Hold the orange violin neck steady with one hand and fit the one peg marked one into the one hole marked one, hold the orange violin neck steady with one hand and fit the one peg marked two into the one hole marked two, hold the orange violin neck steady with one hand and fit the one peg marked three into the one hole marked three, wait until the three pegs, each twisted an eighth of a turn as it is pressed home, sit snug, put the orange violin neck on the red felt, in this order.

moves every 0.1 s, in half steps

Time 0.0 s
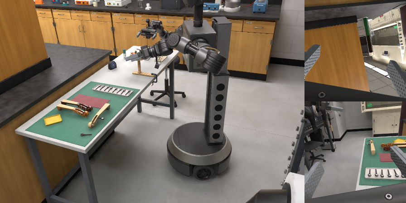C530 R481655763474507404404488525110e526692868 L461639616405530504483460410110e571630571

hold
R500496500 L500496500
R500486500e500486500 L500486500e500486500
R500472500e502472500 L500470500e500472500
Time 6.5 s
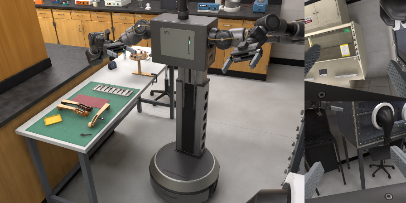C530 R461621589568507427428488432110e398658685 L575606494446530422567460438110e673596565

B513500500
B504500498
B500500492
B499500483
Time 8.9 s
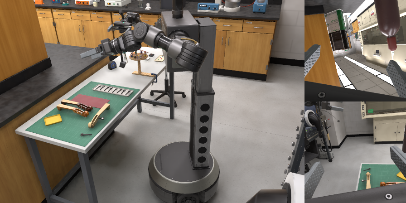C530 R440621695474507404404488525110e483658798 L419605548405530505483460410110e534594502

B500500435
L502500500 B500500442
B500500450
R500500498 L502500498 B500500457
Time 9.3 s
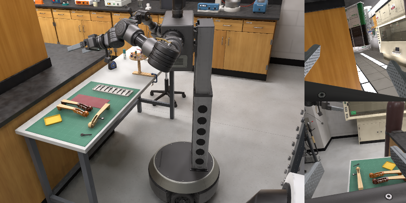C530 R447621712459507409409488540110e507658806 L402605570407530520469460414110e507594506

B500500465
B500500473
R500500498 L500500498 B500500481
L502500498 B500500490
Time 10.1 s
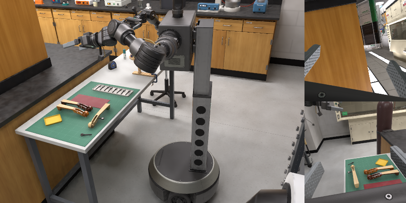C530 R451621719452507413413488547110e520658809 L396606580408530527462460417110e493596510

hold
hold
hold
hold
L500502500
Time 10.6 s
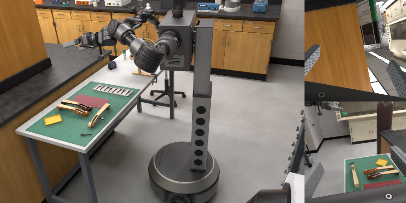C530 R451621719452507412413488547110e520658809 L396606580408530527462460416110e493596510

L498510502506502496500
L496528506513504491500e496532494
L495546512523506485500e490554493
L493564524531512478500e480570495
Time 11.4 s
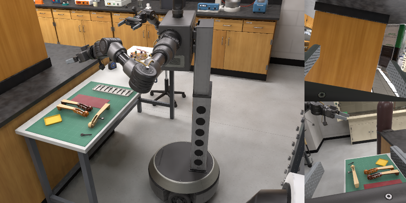C530 R451621719452507412413488547110e520658809 L394626595425537555442505419110e483620511

L514552635536538470500e424578541
L520540633531538474500e427560546
L525528625525538478500e433548546
L528518606519534483500e440532544
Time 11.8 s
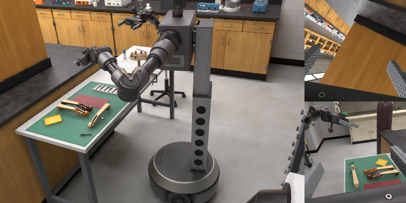C530 R451621719452507413413488547110e520658809 L398635623451533581426534441110e467634521

L527510581513526487500e454518535
L517504547508514492500e473510522
L509500519502506496500e488504509
L504500504500502500500
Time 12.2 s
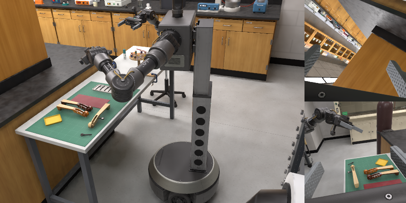C530 R450621719452507413413488547110e520658809 L401637635464531588422542453110e460637526

hold
hold
R496508500500500492460 L492512500496498498500
R492516500497502480460 L484528501490496497465
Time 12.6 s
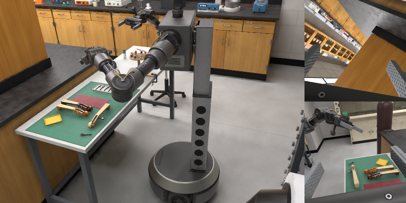C530 R450621719452508412412490547110e520658809 L401638635464532588422542453110e460637526

R484530501496504464460 L470552504482492493500
R476544501495506450460 L458574504475490487500
R470558502494510436460 L444596505467486484500
R468564500492512426460 L438608506461484484500
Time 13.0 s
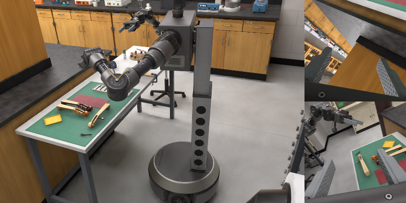C530 R446630719453521414416521550065e516655809 L393652636461548578429539441075e452639533

R466566502491516424460 L436614506459482484500
R466568502493520424500 L436616504459482484500
R468568502496524426500 L436616504457482483500
R468566502498526426500 L436616504457482485500
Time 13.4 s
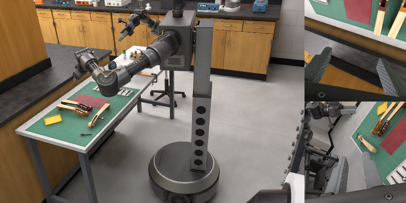C530 R439644719459540418447562557025e506652807 L380676637461573556441527424075e439641549

R468566502500530428500e451470489 L436612504457480485500
R468566502500534430500e458452497 L438612502459480486500
R470566504500536432500e462446498 L442606503463482488500
R470564506502540434500e457448493 L448602503467486490500
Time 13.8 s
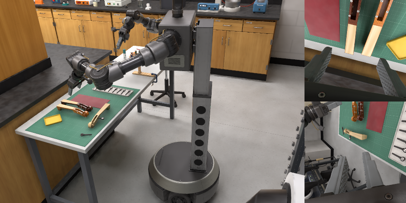C530 R432658719467559426498578563025e497644805 L367699637464589528453509412075e429642570

R470564504504544436500e453452487 L456586505478488493500
R468564504506546438500e451456481 L466572504486492497500
R470564504506548440500e446454475 L478550503
R470562504509552441500e444452469 L488530503
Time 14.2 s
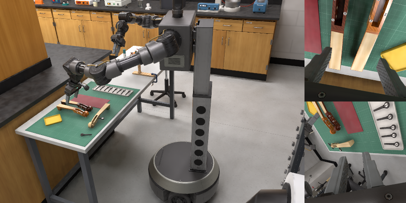C530 R426672720476575438552564557025e487634802 L360714639467593516458501409075e426645585

R470562504511554445500e446454465 L496514500
R470562504513554447500e439464454 L500504502
R474556504513552453500e447468455
R476548503512546461500e455470459
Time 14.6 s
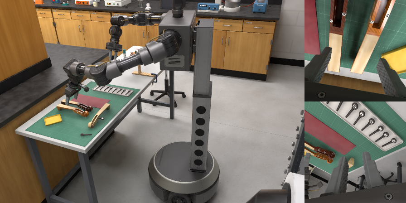C530 R420685721486587452588532534025e476626793 L359716639466593516459500409075e426645585

R482532503508534473500e466474468
R490520503507520484500e481488477
R498510502504510492500e489494489
hold
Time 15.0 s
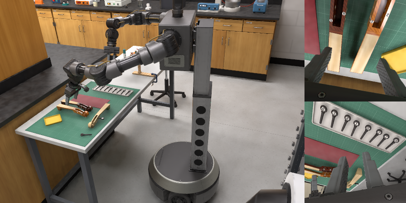C530 R417690721491591459597518518025e471623788 L359716639466593516459501409075e426645585

hold
hold
L496506496498500500479
L491514490
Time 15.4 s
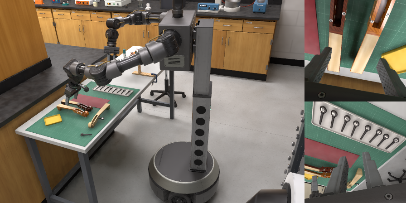C530 R417690721491591459597518518025e471623788 L359716638466593516459500409075e426645586

L485524485
L477534483
L471540490
L470542500
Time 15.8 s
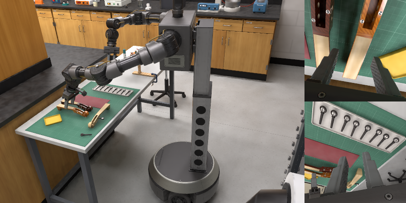C530 R417690721491591459597518518025e471623788 L354723636466593515459500409054e426647589

L472540508
L475536510
L481526509
L486516507
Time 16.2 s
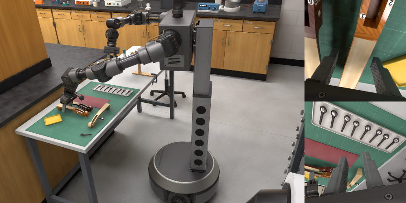C530 R417690721491591459597518518025e471623788 L349731637466593515459500409054e426648601

hold
hold
hold
hold
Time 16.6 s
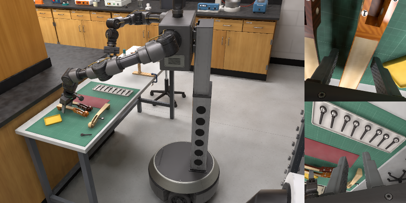C530 R417690721491591459597518518025e471623788 L348731638466593515459500409054e426647604

L500500500500500500460
L500500500500500500460
L500500500500500500460
L500500500500500500464
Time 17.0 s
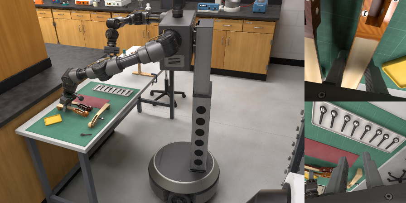C530 R417690721491591459597518518025e471623788 L348731638466593515459500409028e426647604

hold
hold
R500502500 L500498500
R498512498500504498500 L500492500
R498526496500512496500 L502480500
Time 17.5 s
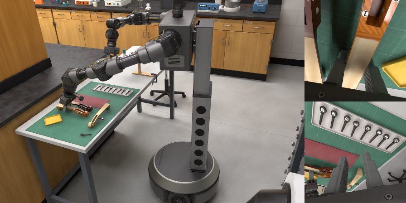C530 R417691721491591459597517517025e470623788 L348731638466593515459500409027e426647603

R498550494498522492500 L506466502502498500500
R498574492497530486500 L516452503504494498500
R497592488497536484500 L539448508510484495500
R495602484497540482500 L563446512518474493500
